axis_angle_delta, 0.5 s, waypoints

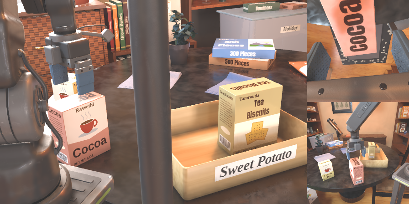R 322 141 956, 0 0 -100, -36 -93 0, 94. Camera -286 -339 1224, 83 38 -40, 40 -92 -5

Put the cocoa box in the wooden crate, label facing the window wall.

position: 0.7 0.4 -8.3
